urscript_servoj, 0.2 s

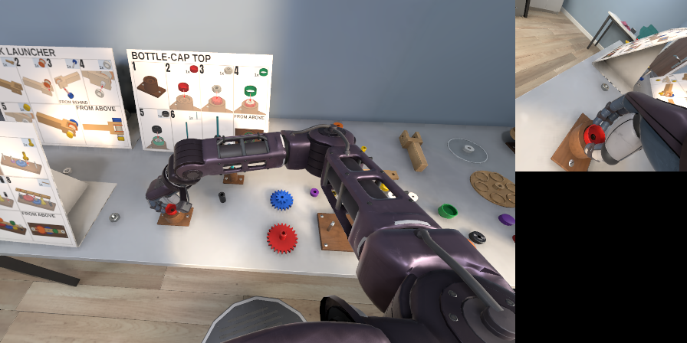R joints 71 18 -86 105 62 -57 17, 427 121 49, 0 0 -100, 33 95 0, 25, tips 13 19 105, 20 57 106, 5 57 106, -8 35 51, -18 34 46. Torso joints 607. Base. Head -16 52. Camera 123 -22 521, 59 -17 -79, -28 -96 0
servoj([1.2456, 0.3212, -1.4956, 1.8246, 1.0903, -0.9951, 0.2935])
rq_move(175)
set_thumb([0.013, 0.019, 0.105])
set_index([0.020, 0.057, 0.106])
set_middle([0.005, 0.057, 0.106])
set_ring([-0.008, 0.035, 0.051])
set_little([-0.018, 0.034, 0.046])
set_torso([0.607])
set_base([0.000, 0.000, 0.0000])
set_head([-0.2806, 0.9072])

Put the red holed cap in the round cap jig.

rq_move(162)
set_thumb([0.013, 0.016, 0.105])
set_index([0.020, 0.060, 0.106])
set_middle([0.005, 0.060, 0.106])
set_ring([-0.008, 0.035, 0.050])
set_base([0.000, 0.000, 0.0002])
